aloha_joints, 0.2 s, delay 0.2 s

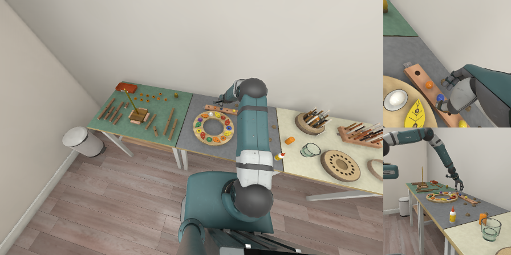R joints 1 63 81 -1 -2, 732 1 68, 0 -2 -100, 100 1 0, 38, tips 15 20 124, 24 73 125, 6 73 125. Torso joints 715. Base. Camera 9 178 873, 53 4 -85, 7 -100 0
[0.019, 1.097, 1.411, -0.010, -0.038, 0.39, 0.015, 0.020, 0.124, 0.024, 0.073, 0.125, 0.006, 0.073, 0.125, 0.715, 0.000, 0.000, 0.000]

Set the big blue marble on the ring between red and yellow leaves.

[0.042, 1.133, 1.355, 0.011, -0.001, 0.40, 0.015, 0.020, 0.124, 0.024, 0.073, 0.125, 0.006, 0.073, 0.125, 0.715, 0.000, 0.000, 0.000]
